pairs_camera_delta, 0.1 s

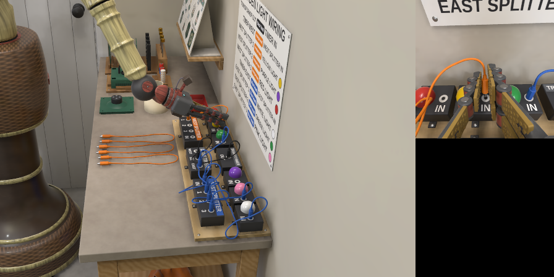R 43 -71 1572, 87 32 37, 18 50 -85, 10. Base. Camera 831, 5 -86 -51

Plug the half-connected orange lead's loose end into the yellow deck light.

position x=-1 y=+10 z=+6 rotation rx=-0.4 ry=+0.2 rz=-0.1 grip=-3 | base forward=+0 left=+0 turn_left=+0.0
